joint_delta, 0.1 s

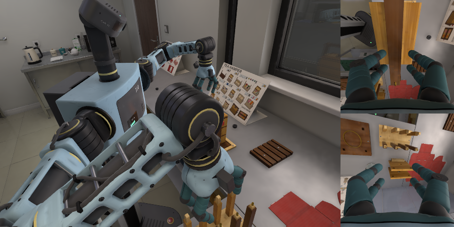R joints 106 78 -75 116 106 -101 -6, 411 -299 404, 20 15 -97, 64 73 24, 59, tips 18 -38 131, 19 38 131, -19 38 131, -19 -38 131. L joints 86 89 -69 129 -79 102 81, 347 333 314, 2 -1 -100, 77 64 1, 44, tips 19 30 130, 19 -30 131, -19 -30 131, -19 30 131. Torso joints 782. Base. Camera 403 -534 753, -23 81 -54, 97 22 -9

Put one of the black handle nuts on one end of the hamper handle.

R497503498503499504499500t500500500i500500500m500500500r500500500 L512429511437492460510501t500500501i500499500m500499500r500500500 T503 B500500500
